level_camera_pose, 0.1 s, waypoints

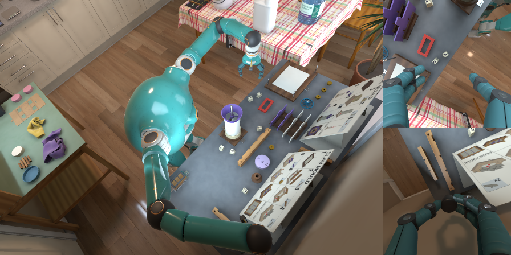R 52 913 38, 0 100 0, 89 1 45, 21, tips 0 -18 145, 12 19 146, -12 22 147. L 152 946 864, 0 100 0, -97 0 24, 85, tips 0 52 146, 12 -51 147, -12 -51 147. Base. Camera 1173, -16 85 50, 98 18 0
R513728259500600500589501545021t500500500i500500500m500500500 L538737466500600500403500524085t500500500i500500500m500500500 B500500500

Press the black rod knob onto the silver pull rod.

R513725280500600500585500552006t500531483i500474489m500472488 L538737466499600499403500524085m500499500
